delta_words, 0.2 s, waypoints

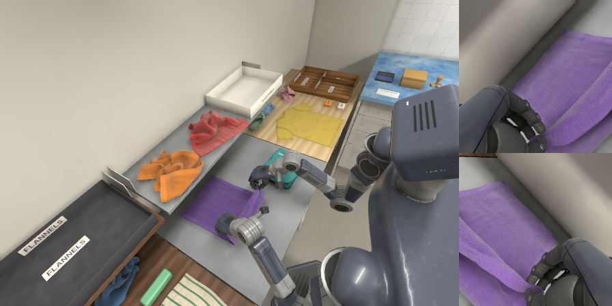R 64 863 620, -6 100 2, -95 -7 30, 2, tips 16 43 122, 21 60 125, 4 60 124, -13 57 122, -28 59 109. L -64 863 421, -4 100 5, 67 7 -74, 3, tips 16 -42 122, 21 -59 125, 3 -60 125, -12 -56 121, -27 -58 109. Base. Camera 978, -6 71 70, 100 8 0

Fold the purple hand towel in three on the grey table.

R left 26 down 9 away 18 tipnear 1 tipright 1 close 2t500506498i500494498m500499499r500500500 L left 27 down 9 away 16 tipnear 1 tipright 1 close 3t500493498i500505498m500502499l500499500 B500500500
